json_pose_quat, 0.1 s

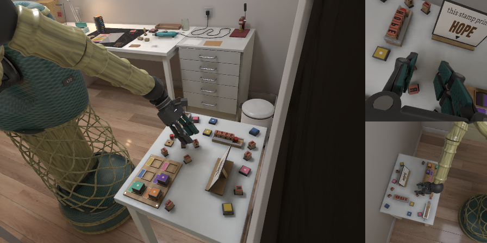R 742 -20 844, 57 -6 -82, -10 -100 1, 44. Base. Camera 991 -582 1427, -33 70 -64, 93 35 -10
{"arm": {"position": [0.742, -0.020, 0.844], "rotation": [0.017, 0.953, -0.045, 0.300], "gripper": 0.044}, "base": [0.000, 0.000, 0.000]}

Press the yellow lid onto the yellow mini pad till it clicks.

{"arm": {"position": [0.761, 0.026, 0.844], "rotation": [0.019, 0.953, -0.049, 0.299]}}
